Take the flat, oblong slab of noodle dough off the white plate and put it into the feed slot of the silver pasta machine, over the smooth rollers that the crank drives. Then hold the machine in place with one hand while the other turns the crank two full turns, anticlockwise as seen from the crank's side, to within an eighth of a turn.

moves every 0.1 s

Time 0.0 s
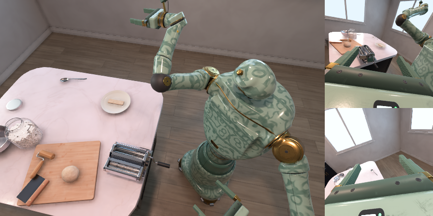C554 R470623477414514548549502587110e500649389 L540678282433508574574502567110e638711254

hold
R492501499506501499500
R478504498515502496500
R459508496526504492500
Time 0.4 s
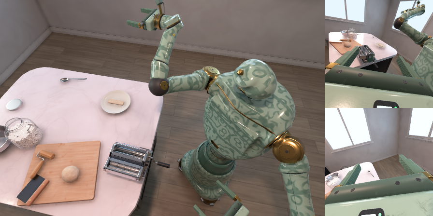C554 R464624477415510552551488585110e498656389 L540678282433508574574502567110e638711254

R444512494536505487500
R437516493543506484500e485586520 L500499501
R436519493546505482500e492581527
R440522495546505481500e498572535
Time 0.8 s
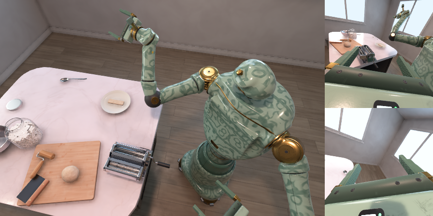C554 R438631474420495560546430555110e491688397 L540678282433508574574502567110e638711254

R443524496546504480500e503563541
R447526497546504480500e507555546
R450529498546504480500e510548550
R454531499547505480500e512540552
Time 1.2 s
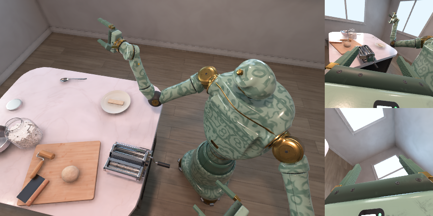C554 R416642473420479557522403495110e493711415 L540678282433508574574502567110e638711254

R457532499547505480500e514531554
R461533499547504481500e516523554
R464534499547504482497
R467534499547504483500
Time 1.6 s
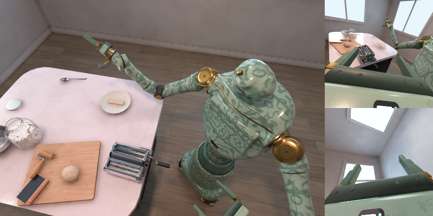C554 R400655472417466543495426433107e499721436 L540678282433508574574502567110e638710254

R469535498547503483493
R471535497547502484500
R474536496546500485494
R478536494546498486500
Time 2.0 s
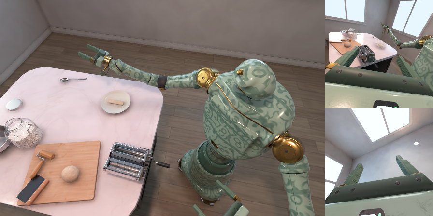C554 R388670470409463521483486402096e504720455 L540678282433508574574502567110e638711254

R481535492545497487494
R484534491544494488500
R487533489543492487493
R491533488543490488500
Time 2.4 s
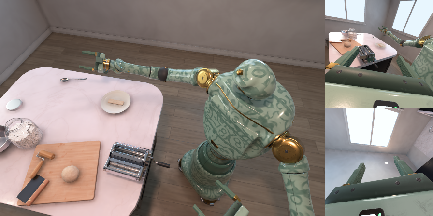C554 R382683466404473496492543410083e506712466 L540678282433508574574502567110e638711254

R495532487541489488494e500472521
R500532485540487488500
R504530485539486488493
R510530484538485488500
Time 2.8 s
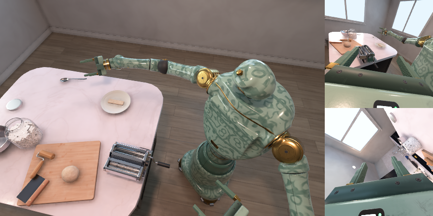C554 R381698459405503467518588456070e506702473 L540678282433508574574502567110e638711254

R514531483538484489493
R520531483538484489500
R524530483537484490500
R530530484537484490500
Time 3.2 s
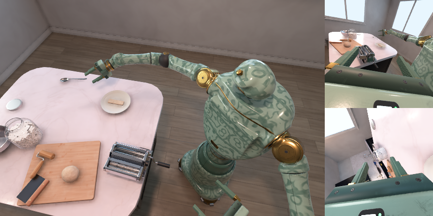C554 R389710453415534459534594507063e508693478 L540678282433508574574502567110e638711254

R533529484537483490500
R536528485537483490500
R537528486536484489500
R538527488535484487500
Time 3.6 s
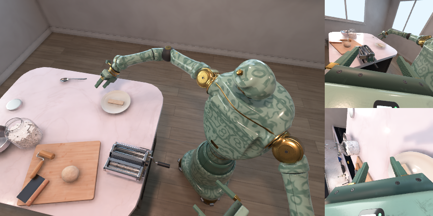C554 R405724446434569471538564567063e511685483 L540678282433508574574502567110e638711254

R538525490534484486500
R537523491533484484500
R537523492532484481500
R531517493526487482500
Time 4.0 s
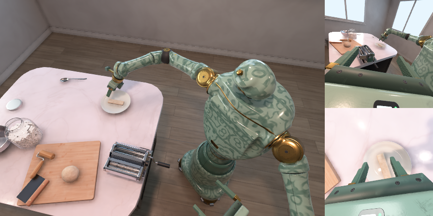C554 R420734444457590497529517594063e509687480 L540678282433508574574502567110e638711254

R522511494518491486500
R513506496511494491500
R507503497
R503501498501499498500
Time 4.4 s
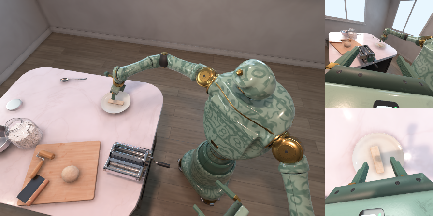C554 R425737443466594508523500597063e505691476 L540678282433508574574502567110e638711254

hold
hold
R500500500500500500500
hold
R501501499500499500497
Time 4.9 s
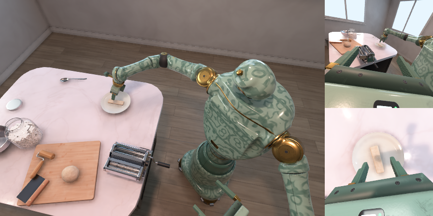C554 R425737443467594508523500597063e505691476 L540678282433508574574502567110e638711254

R501508497500498500496
R501516495500498500500
R500522494500497500497e500505498
R498523495e499505497
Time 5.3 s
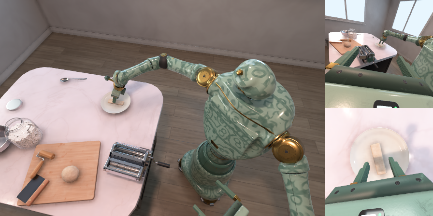C554 R425744440467594507519500598056e505693475 L540678282433508574574502567110e638711254

R497520498500498500497
R496516500
R496512500500500501497
R497510501
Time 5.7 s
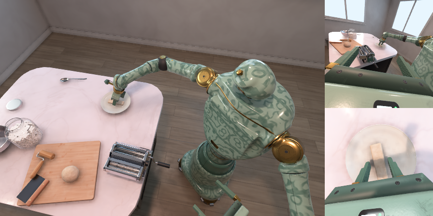C554 R423751440466594507519500598050e504696474 L540678282433508574574502567110e638711254

R499505501
hold
hold
R500499500500500500497
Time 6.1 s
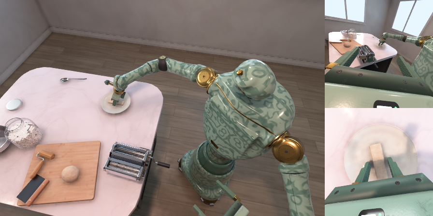C554 R423752440466594507519500598046e504696473 L540678282433508574574502567110e638711254

R500500500500500500496
hold
R500500500500500500497
R500499500
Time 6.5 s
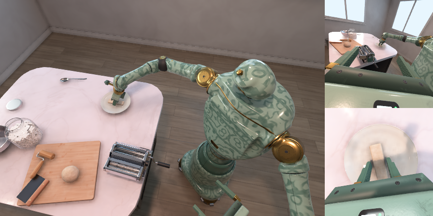C554 R423752440466594507519500598043e504696473 L540678282433508574574502567110e638711254

R500499500500500500497
hold
R501499500500500500497
hold
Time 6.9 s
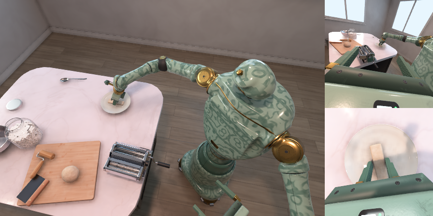C554 R423752440466594507519500598037e504696473 L540678282433508574574502567110e638711254

R501500501500500500497
hold
R500500500500500500497
hold
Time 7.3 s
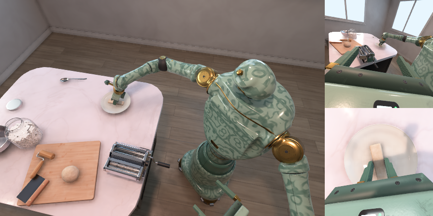C554 R423752440466594507519500598032e504696473 L540678282433508574574502567110e638711254

hold
hold
R500500501500500500497
R500500501500500500496
hold
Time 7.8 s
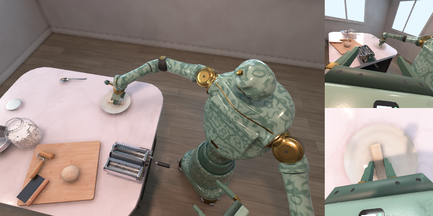C554 R423752440466594507519500598029e504696473 L540678282433508574574502567110e638711254

hold
R501499500
R501493500e501496500 L501494501e501493500
R500485500e502490499 L501485501e502484501
R500477500e502484498 L502477501e502476501
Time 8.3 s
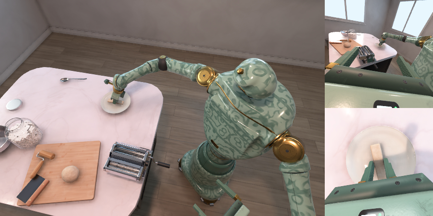C554 R423749440466594507519500598028e504694473 L540675282433508574574502567110e638708254

R501473500e502481499 L502473501e500474501
R501474500e502482499 L501474500e500475501
R500477500e502483498 L500477500e500477502
R500480500e502483498 L500480500e501478502
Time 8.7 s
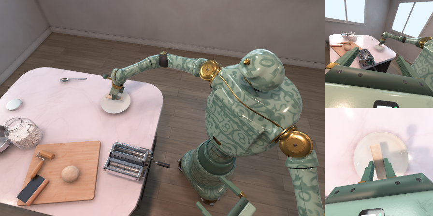C554 R423738440466594507519500598028e505687472 L540665283433508574574502567110e638697254

R500480500e502483498 L500481500e501478502
R500481500e502483498 L500481500e501478502
R500485500e502484497 L500485499e502480503
Re501491498 Le502488503
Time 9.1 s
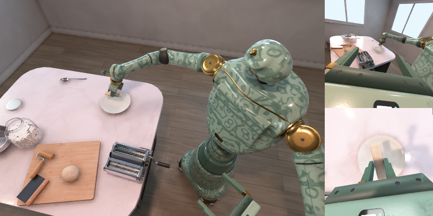C554 R423731440466594507519500598028e505680471 L540658282433508574574502567110e638688255

L499499500
L499501500
hold
hold
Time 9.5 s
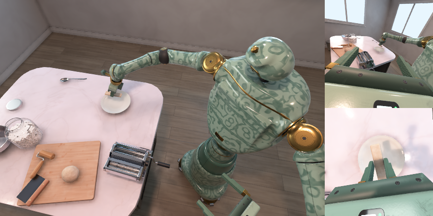C554 R423731440466594507519500598028e506679471 L540657282433508574574502567110e638687255

R504495489499501499500
R508493475498502497500
R511490460497502495500
R514487452497503494500
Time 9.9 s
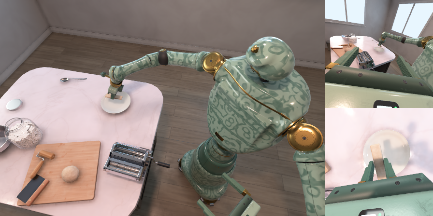C554 R426728431470595505521501598028e503680467 L540657282433508574574502567110e639687255

R515485448498503495500
R515485448498502495500
R516486449498502496500
R516486449499502496500
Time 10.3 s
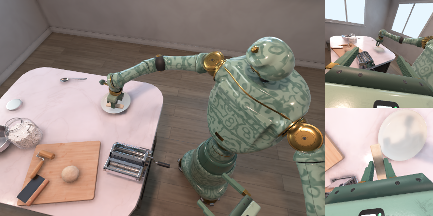C554 R432722409477597503525503597028e498681455 L540657282433508574574502567110e639687255

R516487449
R516488449501501498500
R517489449
R517490449501501500500
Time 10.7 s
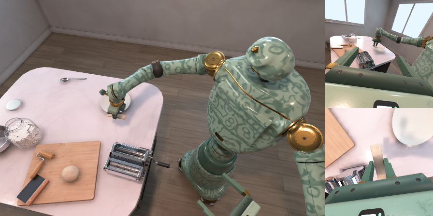C554 R439718388480598504527501596028e494680441 L540657282433508574574502567110e639687255

R517492449501500501500
R517493449501500502500
R518494449502500503500
R519495449502500504500
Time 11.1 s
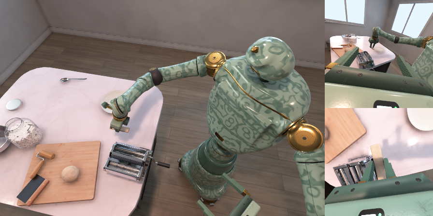C554 R446715366477597506527500596028e492678425 L540657282433508574574502567110e639687255

R519496450501499506500
R518496452501499507500
R515496461501499506500
R512497471501500504500
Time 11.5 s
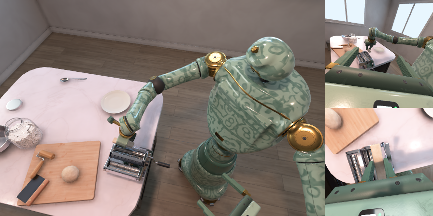C554 R453713348470595508526500597028e494677408 L540657282433508574574502567110e639687255

R507498484500500503500
R503499494
hold
hold
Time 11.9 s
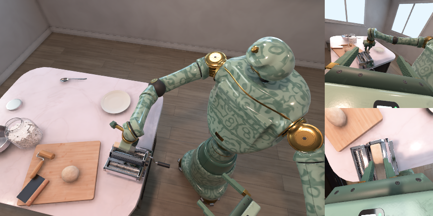C554 R455713342467594509526500597028e495677405 L540657282433508574574502567110e639687255

hold
R501499500
R501500500
R502505499
R503512498
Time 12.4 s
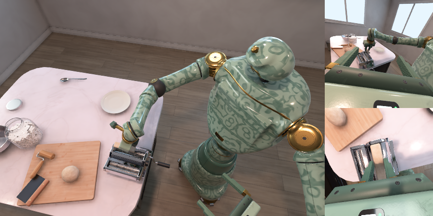C554 R456714342467594508526501597028e495677405 L540657282433508574574502567110e639687255

R504517497500499500500
R504518497
R503515498
R502512499
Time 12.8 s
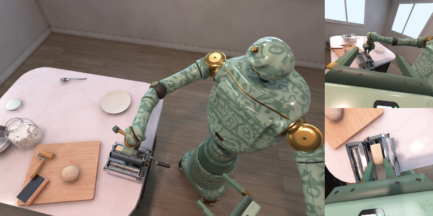C554 R457721340467594508525500597028e497681404 L540657282433508574574502567110e639687255

R501509500
R501507500
R500503500
hold
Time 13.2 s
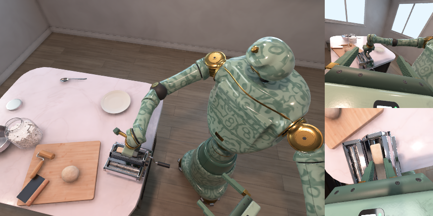C554 R457724340467594508525500597028e497682404 L540657282433508574574502567110e639687255

hold
hold
hold
hold
R501499501
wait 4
R501501501
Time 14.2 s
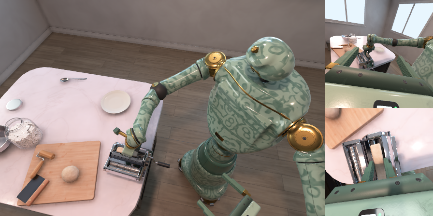C554 R457724340467594508525500597028e497682404 L540657282433508574574502567110e639687255

hold
R501501501500501500540
R500500501500501500540
R500500501500500500540
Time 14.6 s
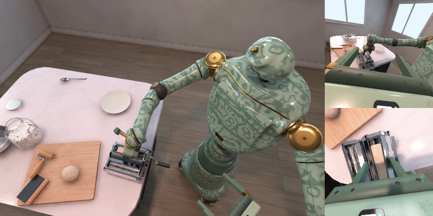C554 R457725341467594509526500597068e497683405 L540657282433508574574502567110e639687255

R500499500500499500519
hold
R501499500500500500500
hold
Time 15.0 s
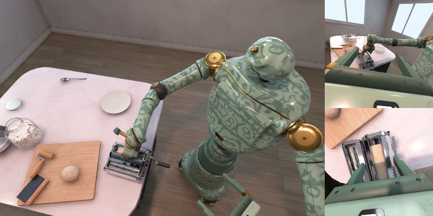C554 R457725341467594508525500597080e497683405 L540657282433508574574502567110e639687255

hold
R500500501
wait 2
R506500502495500498500 L496510507500498500472
R513500505490500496500 L491522515500496500460
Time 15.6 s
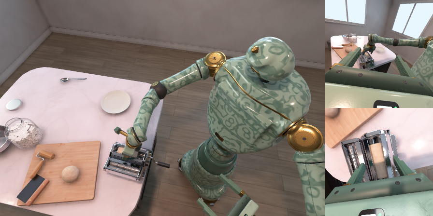C554 R459725341468595504525504597080e497683406 L539660284432508573573502568083e639688256

R520500508485499494500 L485535524500494500461
R524500509481498492500e501519541 L481543528500493500500
R523503508479497493500 L480547529501492500500
R520505505478497494500 L480547530501492500500
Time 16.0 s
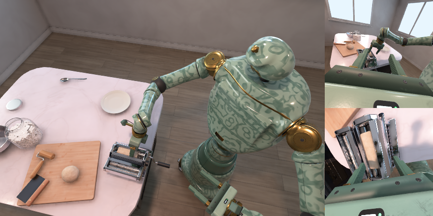C554 R468726344477595477524528593080e497690423 L531678295425507566566502575060e640697261

R518506503478496495500 L480547530500492499500
R516506502478496495500 L480548529500491499500
R514506502478496497500 L480548529500491500500
R513506501478496498500 L480548529500492500500
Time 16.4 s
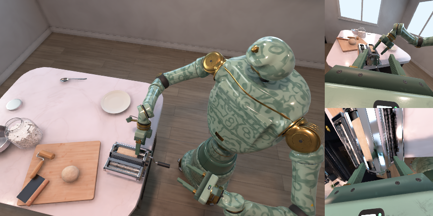C554 R474728345484586451521552583080e503699439 L523696306418507557557501582060e638708268

R511506498478496499500 L480548529500492499500
R508506496478496501500 L480548529501492499500
R506506493478497502500 L480548528501491499500
R504507492479498502500 L480549528500491499500
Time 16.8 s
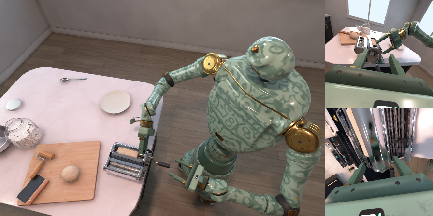C554 R478731343488563423516577561080e512707450 L513719320412507546546500589060e633718279

R501508491482499503500 L480549528500492499500
R499508490486500503460 L481548527500492499500
R499505493492500502460 L484540522500493499500
R499502498497500501467 L489530516500495499500
